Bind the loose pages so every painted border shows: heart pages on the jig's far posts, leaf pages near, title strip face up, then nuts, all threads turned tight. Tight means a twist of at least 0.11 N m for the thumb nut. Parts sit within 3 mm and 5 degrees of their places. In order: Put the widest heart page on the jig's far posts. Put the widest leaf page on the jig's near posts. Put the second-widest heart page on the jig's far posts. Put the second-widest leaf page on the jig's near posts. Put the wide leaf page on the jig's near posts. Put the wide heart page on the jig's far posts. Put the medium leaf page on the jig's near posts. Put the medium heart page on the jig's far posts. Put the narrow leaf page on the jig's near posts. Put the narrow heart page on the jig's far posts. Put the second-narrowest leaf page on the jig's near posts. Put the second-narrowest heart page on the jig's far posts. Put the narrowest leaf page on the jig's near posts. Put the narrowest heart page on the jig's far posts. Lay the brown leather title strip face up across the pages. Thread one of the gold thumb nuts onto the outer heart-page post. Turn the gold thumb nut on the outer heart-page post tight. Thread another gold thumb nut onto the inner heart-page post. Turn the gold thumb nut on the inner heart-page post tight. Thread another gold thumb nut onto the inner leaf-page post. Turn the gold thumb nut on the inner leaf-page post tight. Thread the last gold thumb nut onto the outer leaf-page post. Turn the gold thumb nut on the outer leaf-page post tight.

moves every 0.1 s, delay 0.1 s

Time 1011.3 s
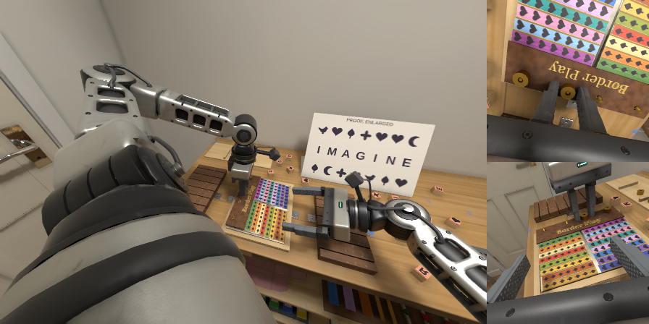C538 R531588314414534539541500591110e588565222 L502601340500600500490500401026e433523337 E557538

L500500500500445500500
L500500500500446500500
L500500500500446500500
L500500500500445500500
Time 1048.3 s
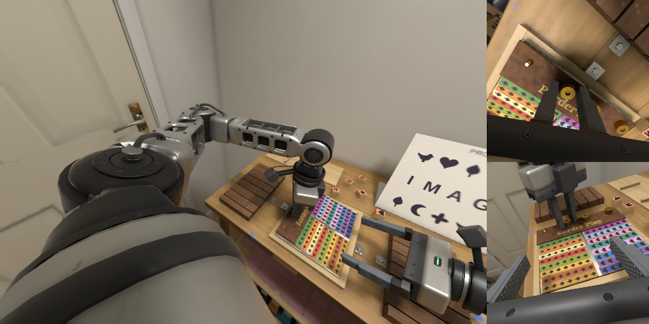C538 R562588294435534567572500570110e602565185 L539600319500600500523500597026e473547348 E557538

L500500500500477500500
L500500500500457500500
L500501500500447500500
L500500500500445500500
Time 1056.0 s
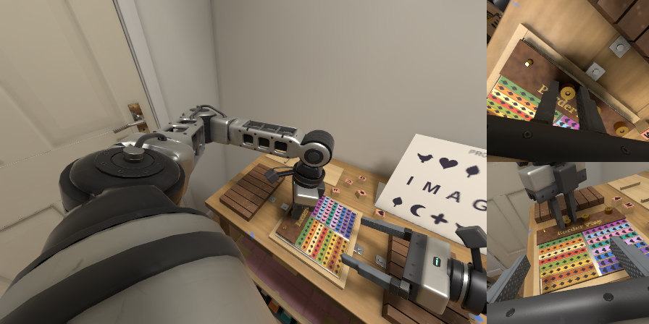C538 R562588294435534567572500570110e602565185 L539601318500600500522500598026e473548348 E557538

L501500500500447500500
L500500500500446500500
L500501500500446500500
L500500500501445500500
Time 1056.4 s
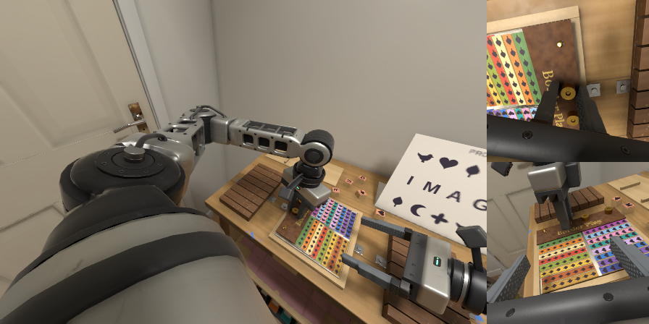C538 R562588294435534567572500570110e602565185 L539601318500600500442500582026e473548348 E557538

L500500500500445500500
L500500500500445500500
L500500500500445500500
L500500500500446500500e500500500
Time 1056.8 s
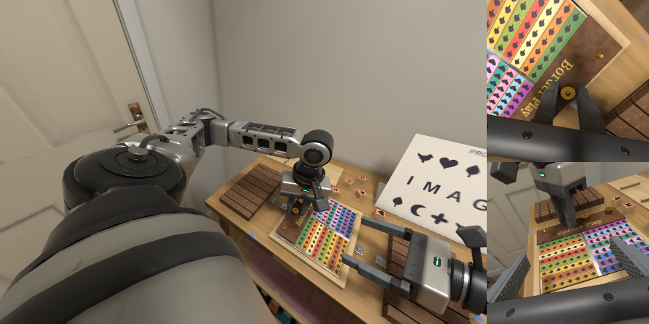C538 R562588294435534567572500570110e602565185 L539601318500600500401500512026e473550348 E557538

L500500500500446500500
L500500500500445500500
L500500500500445500500
L500500500500445500500
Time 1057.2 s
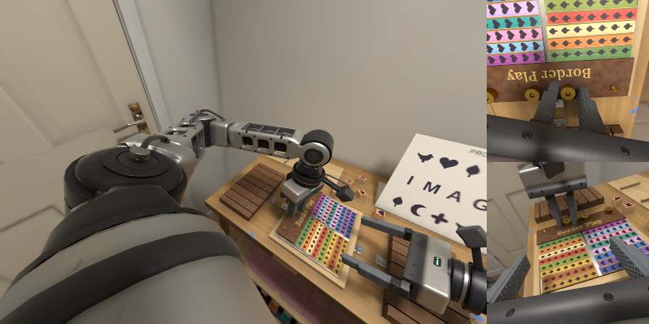C538 R562588294435534567572500570110e602565185 L539601318500600500424500435026e473551347 E557538

L500500500500445500500
L500500500500446500500
L500500500500446500500e500500500
L500500500500445500500
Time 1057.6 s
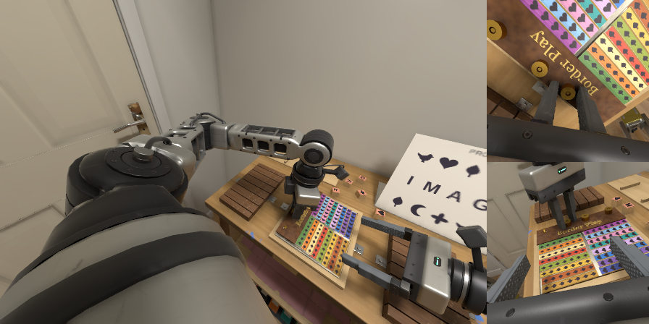C538 R562588294435534567572500570110e602565185 L539601319500600500497500400026e472553347 E557538

L500500500500445500500
L500500500499445500500
L500500500500445500500
L500500499500446500500
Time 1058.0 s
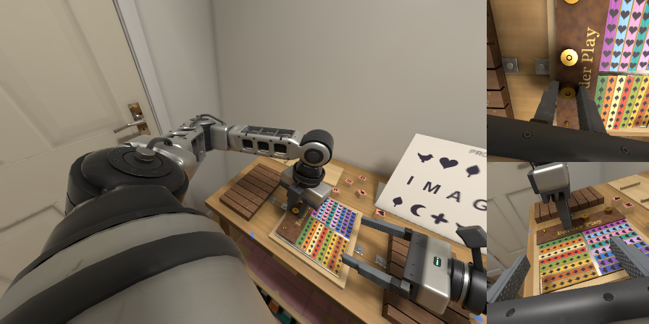C538 R562588294435534567572500570110e602565185 L539601319500600500572500431026e472554347 E557538

L500500500500446500500
L500500500500445500500
L500500500500445500500e500501500
L500500500500446500500
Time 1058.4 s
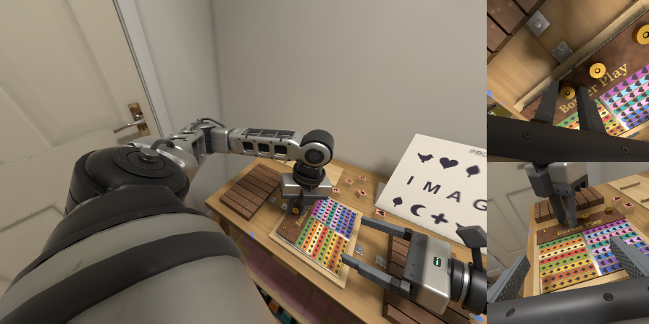C538 R562588294435534567572500570110e602565185 L539601318500600500600500507026e473556346 E557538

L500500501500445500500
L500500500500449500500
L500500500500468500500
hold
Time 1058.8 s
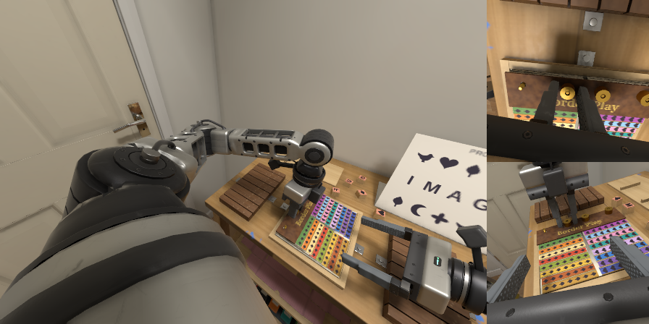C538 R562588294435534567572500570110e602565185 L539600319500600500567500574026e473557346 E557538

hold
hold
L500500500500500500482
hold
hold
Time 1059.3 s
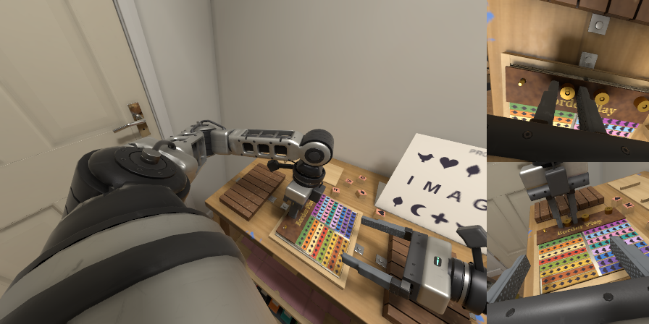C538 R562588294435534567572500570110e602565185 L539600319500600500564500577017e473557345 E557538

hold
L500500500500512500500
L500500500500532500500
L500500500500546500500
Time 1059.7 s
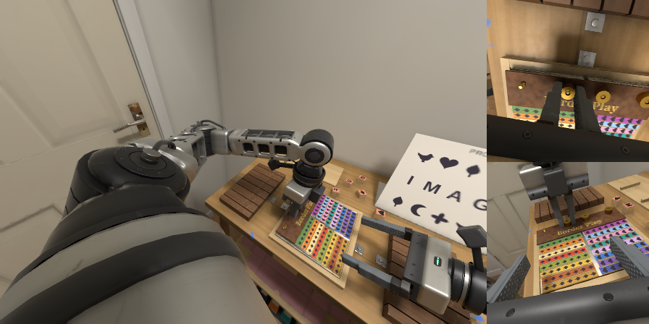C538 R562588294435534567572500570110e602565185 L539600319500600500574500567017e473557345 E557538

L500500500500551500500
L500500500500551500500
L500500500500551500500e499493502
L500500500500551500500
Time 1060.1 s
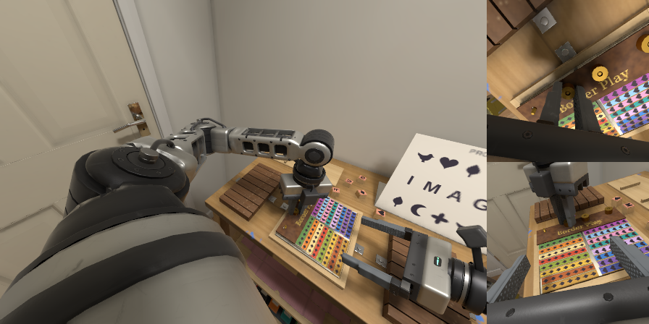C538 R562588294435534567572500570110e602565185 L539600319500600500600500497017e473556346 E557538

L500500500500551500500
L500500500500551500500
L500500500500551500500
L500500500500551500500
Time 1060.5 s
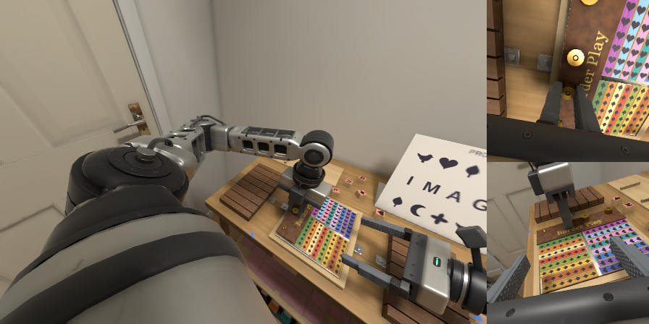C538 R562588294435534567572500570110e602565185 L539601319500600500569500428017e473554346 E557538

L500500500500551500500
L500500500500551500500
L500500500500551500500
L500500500500551500500e502494501
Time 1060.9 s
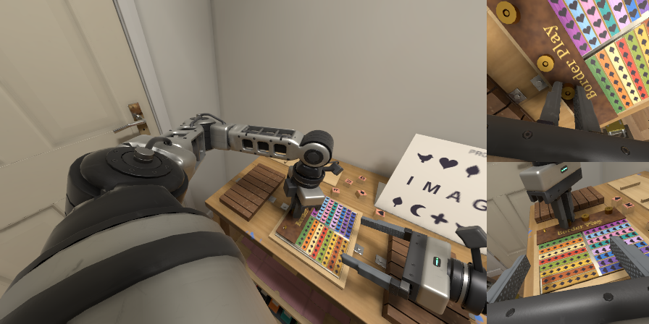C538 R562588294435534567572500570110e602565185 L539601319500600500499500400017e472553347 E557538

L500500500500551500500
L500500500500551500500
L500500500500551500500
L500500500500551500500
